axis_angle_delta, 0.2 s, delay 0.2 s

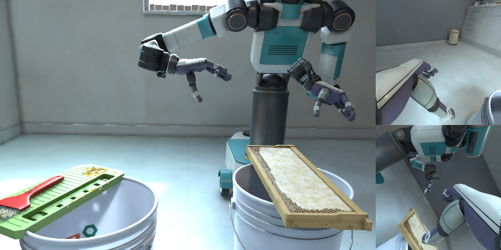R 409 -295 582, 23 62 -75, -29 78 55, 93, tips 15 -10 122, 21 103 119, 4 105 123, -13 105 119, -28 102 98. L 383 121 498, 65 -12 -75, -18 -98 0, 93, tips 15 10 122, 21 -103 119, 4 -105 123, -13 -106 119, -28 -102 98. Camera 1420 -375 705, -97 0 -24, 0 100 2

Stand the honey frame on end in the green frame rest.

right position: 3.8 2.1 1.4; rotation: 0.59 0.54 -0.60 28.8
left position: -0.1 -0.1 0.0; rotation: 0.30 -0.43 -0.85 0.1
